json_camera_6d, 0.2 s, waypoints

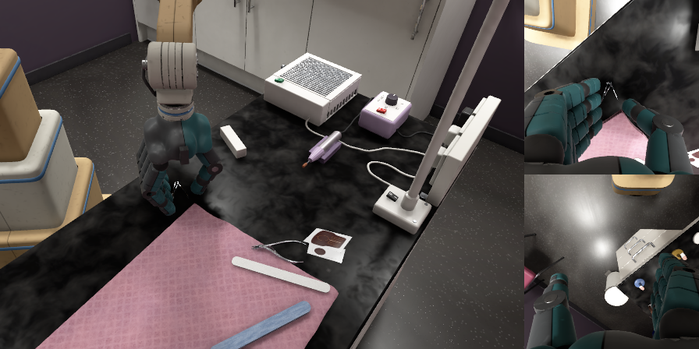R -813 174 357, -6 72 69, 99 -4 14, 156, tips 0 -96 181, 43 93 184, 14 93 184, -14 93 184, -43 93 184. L -162 24 827, -9 73 68, 95 -15 28, 38, tips 0 34 180, 43 -30 184, 14 -30 184, -14 -30 184, -43 -30 184. Camera 1389, 6 -72 -69
{"right": {"position": [-0.813, 0.174, 0.357], "rotation": [-0.128, -0.696, 0.706, 0.990, -0.044, 0.137], "gripper": 0.156, "thumb": [0.000, -0.096, 0.181], "index": [0.043, 0.093, 0.184], "middle": [0.014, 0.093, 0.184], "ring": [-0.014, 0.093, 0.184], "little": [-0.043, 0.093, 0.184]}, "left": {"position": [-0.162, 0.024, 0.827], "rotation": [-0.306, -0.666, 0.681, 0.948, -0.147, 0.282], "gripper": 0.038, "thumb": [0.000, 0.034, 0.180], "index": [0.043, -0.030, 0.184], "middle": [0.014, -0.030, 0.184], "ring": [-0.014, -0.030, 0.184], "little": [-0.043, -0.030, 0.184]}}

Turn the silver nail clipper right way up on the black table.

{"right": {"position": [-0.813, 0.173, 0.357], "rotation": [-0.128, -0.695, 0.707, 0.990, -0.044, 0.136], "gripper": 0.156, "thumb": [0.000, -0.096, 0.181], "index": [0.043, 0.093, 0.184], "middle": [0.014, 0.093, 0.184], "ring": [-0.014, 0.093, 0.184], "little": [-0.043, 0.093, 0.184]}, "left": {"position": [-0.171, 0.026, 0.821], "rotation": [-0.060, -0.688, 0.724, 0.995, 0.021, 0.102], "gripper": 0.038, "thumb": [0.000, 0.034, 0.180], "index": [0.043, -0.031, 0.183], "middle": [0.014, -0.030, 0.184], "ring": [-0.014, -0.030, 0.184], "little": [-0.043, -0.030, 0.184]}}
